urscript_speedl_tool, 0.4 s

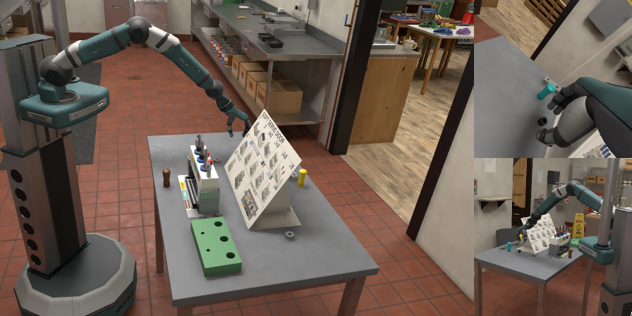R 58 746 1556, 0 100 0, 99 0 14, 40, tips 15 20 125, 21 74 125, 4 74 125. Base. Camera 1714, 4 49 87, 100 -7 0

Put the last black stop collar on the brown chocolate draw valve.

speedl(in_tool([-0.061, 0.110, 0.089, 0.00, 0.00, 0.09]), a=5)
rq_move(149)
set_thumb([0.000, 0.000, 0.000])
set_index([0.000, 0.000, 0.000])
set_middle([0.000, 0.000, 0.000])
set_base([0.000, 0.000, 0.000])
